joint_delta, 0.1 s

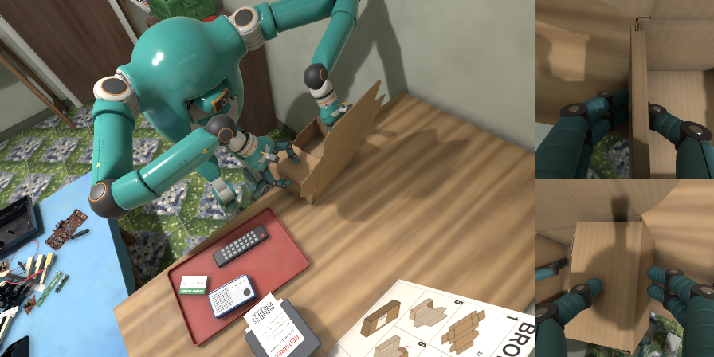R joints 94 50 -57 115 67 -69 163, 512 29 922, 34 49 -80, 29 -87 -40, 50, tips 0 -35 145, 12 33 147, -12 33 146. L joints 98 86 -85 131 -126 70 -4, 501 276 846, 49 10 -86, 13 -99 -4, 3, tips 0 20 144, 12 -1 144, -12 0 145. Torso joints 402. Base. Camera 883 -214 1523, -53 25 -81, 60 78 -16

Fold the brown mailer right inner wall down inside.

R504472457501405477543501t500499500i500501500m500499500 L501500500500500501499497t500481492i500519488m500516490 B500500500
